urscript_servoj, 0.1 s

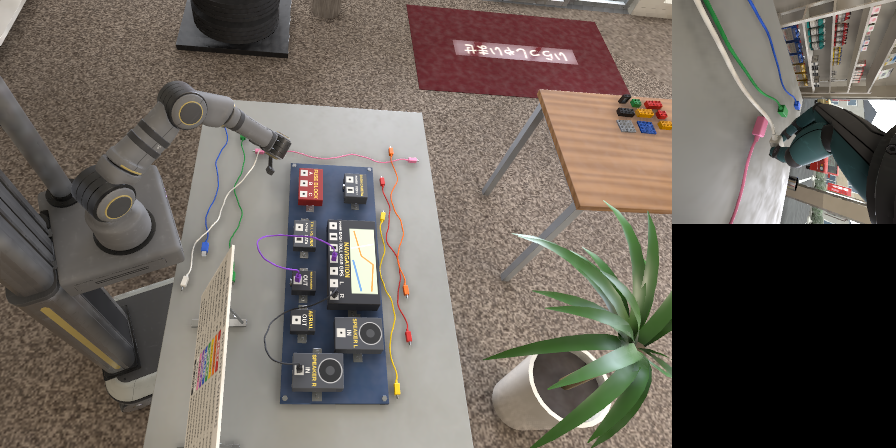R joints -25 56 -18 88 -97 -62 -4, 513 238 42, 46 37 -81, -62 79 1, 1, tips 13 31 104, 13 51 105, 6 37 53. Torso joints 579. Base. Camera 217 -702 1184, 29 44 -85, 91 -40 11
servoj([-0.4427, 0.9791, -0.3128, 1.5323, -1.6905, -1.0903, -0.0683])
rq_move(253)
set_thumb([0.013, 0.031, 0.104])
set_index([0.013, 0.051, 0.105])
set_middle([0.006, 0.037, 0.053])
set_torso([0.579])
set_base([0.000, 0.000, 0.0000])

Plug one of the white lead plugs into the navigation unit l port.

servoj([-0.4269, 1.1097, -0.2968, 1.3554, -1.6704, -1.0723, -0.0259])
rq_move(255)
set_thumb([0.017, 0.055, 0.092])
set_index([0.018, 0.027, 0.093])
set_base([0.000, 0.000, 0.0004])
